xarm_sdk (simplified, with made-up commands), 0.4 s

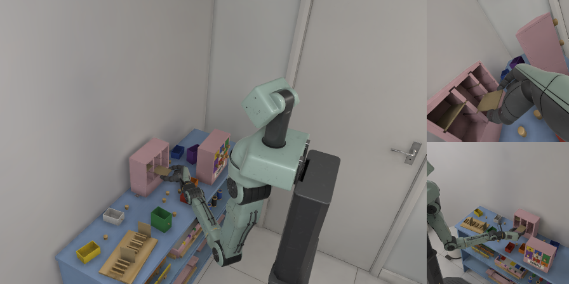R 591 -423 118, 94 -9 -32, -8 -100 4, 36, tips 19 18 149, 19 94 150, 8 54 76, -14 52 68. Base. Camera -113 918 1375, 27 -77 -57, -92 -38 8
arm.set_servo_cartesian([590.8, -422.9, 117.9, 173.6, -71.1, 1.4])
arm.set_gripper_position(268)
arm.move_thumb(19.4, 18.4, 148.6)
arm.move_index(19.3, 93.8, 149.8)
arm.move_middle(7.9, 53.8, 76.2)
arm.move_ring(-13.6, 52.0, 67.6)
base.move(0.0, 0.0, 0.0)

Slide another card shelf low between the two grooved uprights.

arm.set_servo_cartesian([618.4, -424.9, 117.2, 173.5, -71.0, 1.5])
arm.set_gripper_position(157)
arm.move_thumb(20.8, 34.0, 146.7)
arm.move_index(21.0, 79.0, 148.0)
arm.move_middle(7.9, 53.9, 76.1)
arm.move_ring(-13.6, 52.1, 67.6)
